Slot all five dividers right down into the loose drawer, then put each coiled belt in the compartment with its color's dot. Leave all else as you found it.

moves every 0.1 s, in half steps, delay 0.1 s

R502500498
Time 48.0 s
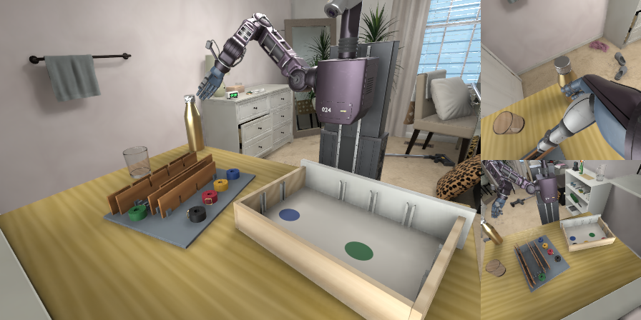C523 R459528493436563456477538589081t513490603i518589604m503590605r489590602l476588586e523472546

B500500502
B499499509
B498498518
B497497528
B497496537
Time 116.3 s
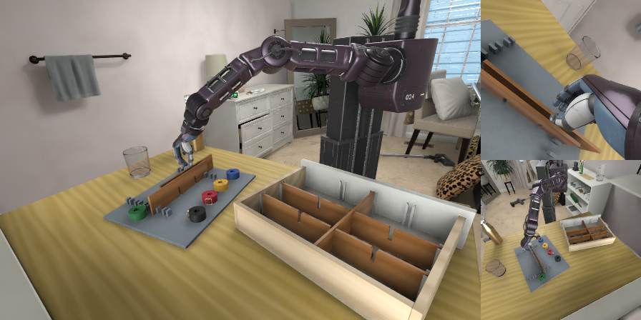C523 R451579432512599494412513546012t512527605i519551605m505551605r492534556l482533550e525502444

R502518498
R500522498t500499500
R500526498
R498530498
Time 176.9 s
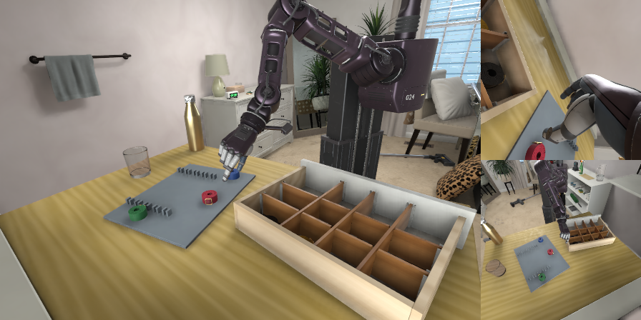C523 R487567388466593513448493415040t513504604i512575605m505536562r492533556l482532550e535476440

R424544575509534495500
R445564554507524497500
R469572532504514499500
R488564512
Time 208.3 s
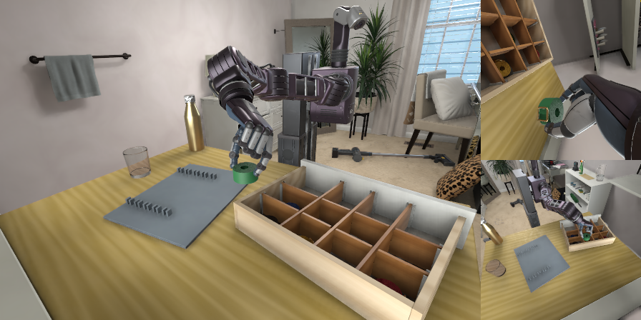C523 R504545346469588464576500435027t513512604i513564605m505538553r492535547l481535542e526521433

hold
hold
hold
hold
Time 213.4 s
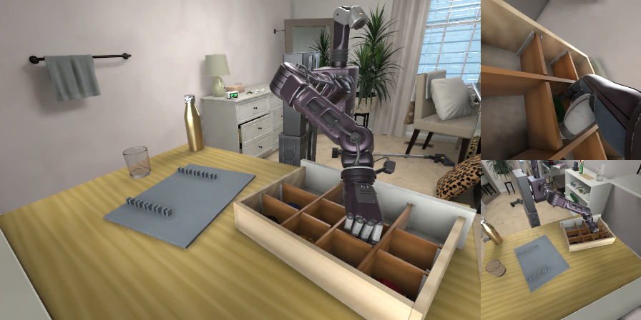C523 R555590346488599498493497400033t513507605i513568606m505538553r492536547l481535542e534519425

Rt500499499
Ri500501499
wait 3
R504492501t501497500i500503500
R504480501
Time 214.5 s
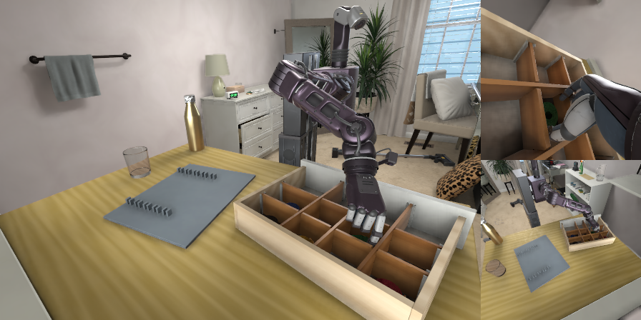C523 R556582346488599498493497400040t513503604i513573605m505538553r492536547l481535543e532515428

R505370523492506497500t500494500i500508500m500499506r500499504l501499505
R509372546483512493500m500500505r500500505l500499505
R513394571473518490500r500500504e462454573
R515418583467520489500r500499504l500499502e460464579
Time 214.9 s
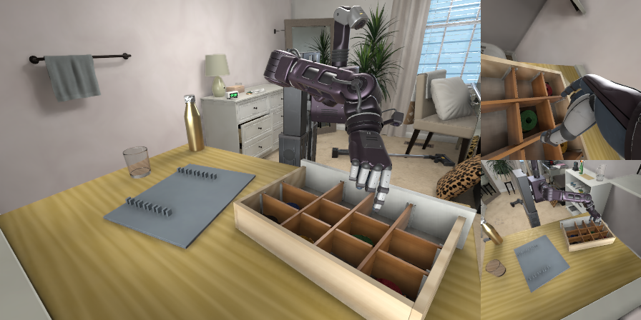C523 R557558351491599492487491401051t513496604i513582605m505536561r492535552l482533548e527506438

R515446573471518489500m500500501
R512466552479512493500
R508484526490508496500l500500501
R507494509
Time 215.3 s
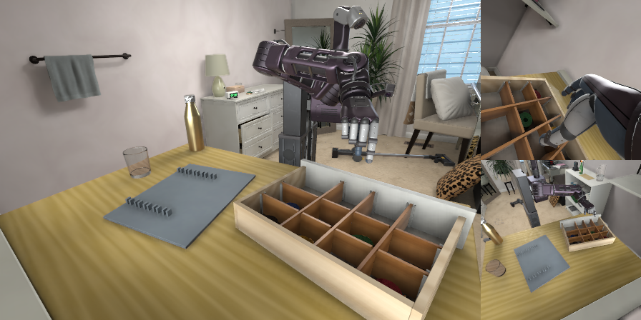C523 R559548363495597475476475406052t513496604i513583605m505536562r492533555l482532549e522503448

R504500503500500500500
hold
hold
hold
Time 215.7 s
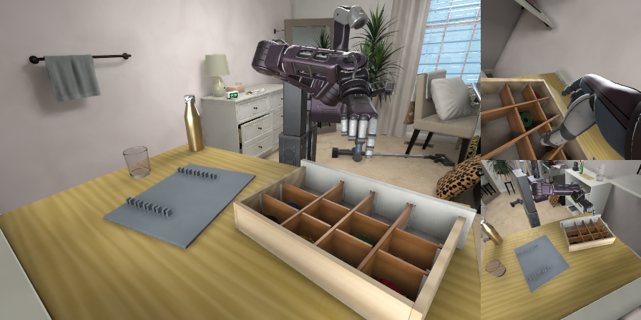C523 R559548363495597475476474406052t513496604i513583605m505536562r492533555l482532550e522503448

hold
hold
hold
hold
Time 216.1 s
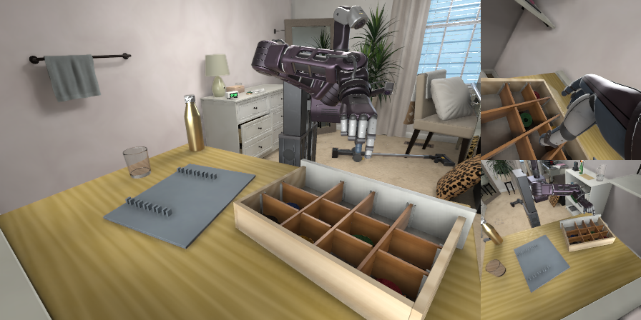C523 R559548363495597475476475406052t513496604i513583605m505536562r492533555l482532550e522503448

hold
hold
hold
hold
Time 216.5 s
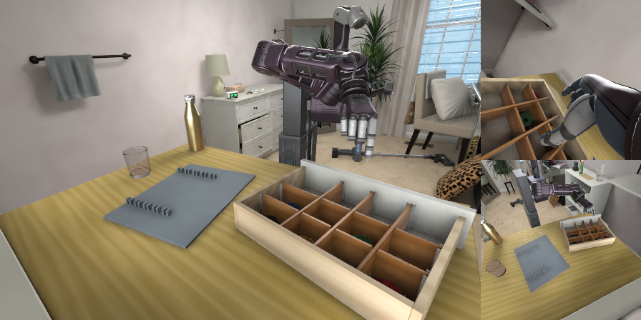C523 R559548363495597475476475406052t513496604i513583605m505536562r492533555l482532550e522503448

done
